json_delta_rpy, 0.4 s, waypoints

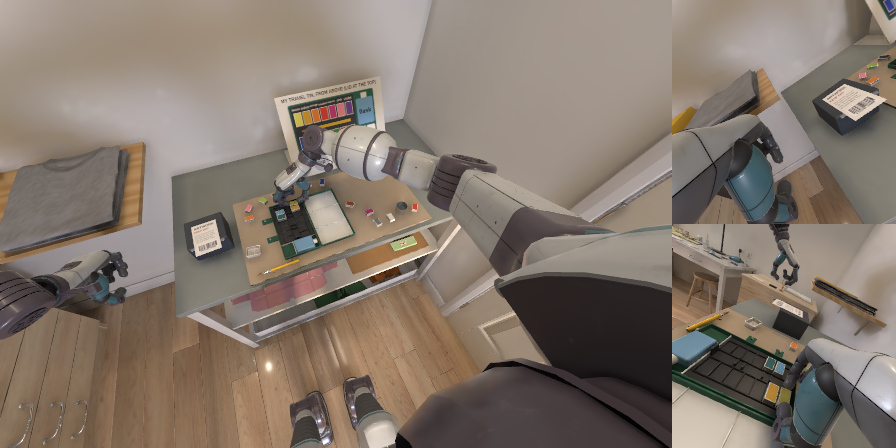R 687 -43 22, -12 7 -99, -3 100 7, 12, tips 24 35 133, 26 79 135, 9 55 79. L 482 440 113, -1 0 -100, -100 -8 1, 17, tips 24 -32 133, 26 -84 135, 8 -54 93. Camera 98 -23 733, 53 -17 -83, -31 -95 0

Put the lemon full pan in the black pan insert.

{"right": {"position": {"x": 2.1, "y": 0.6, "z": -3.0}, "rotation": {"roll": -5.0, "pitch": 4.8, "yaw": -0.4}, "grip": 0.00, "thumb": {"thumb_x": 0.5, "thumb_y": 5.5, "thumb_z": -1.8}, "index": {"index_x": 0.5, "index_y": -5.2, "index_z": -2.0}, "middle": {"middle_x": 0.0, "middle_y": -0.5, "middle_z": 0.7}}, "left": {"position": {"x": 0.7, "y": 0.8, "z": -0.7}, "rotation": {"roll": -0.1, "pitch": 0.0, "yaw": 0.0}, "thumb": {"thumb_x": -0.1, "thumb_y": 0.3, "thumb_z": 0.1}, "index": {"index_x": 0.0, "index_y": -0.1, "index_z": 0.0}, "middle": {"middle_x": 0.0, "middle_y": 0.0, "middle_z": -0.1}}}
